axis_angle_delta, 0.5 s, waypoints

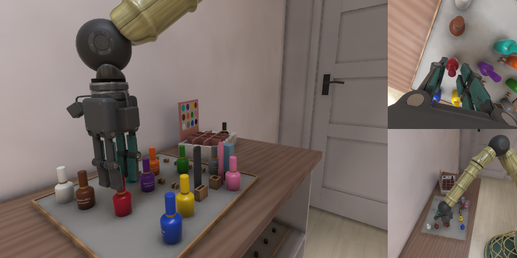R 733 -160 91, 0 0 -100, 0 -100 0, 32. Camera 433 110 256, 44 -87 -21, -90 -44 -3

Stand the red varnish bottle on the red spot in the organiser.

position: 0.0 0.0 0.1; rotation: -0.79 -0.54 0.29 0.1; gripper: 0.0
